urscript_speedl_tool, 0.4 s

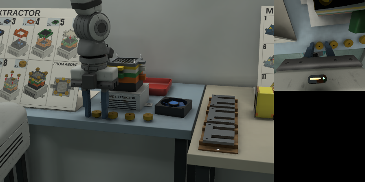R -110 328 872, 0 100 0, 97 0 -26, 35. Base. Camera 1141, 0 30 96, 100 1 0

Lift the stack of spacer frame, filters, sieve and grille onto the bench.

speedl(in_tool([0.000, 0.000, -0.039, 0.00, 0.00, 0.00]), a=5)
rq_move(171)
set_base([0.000, 0.000, 0.000])
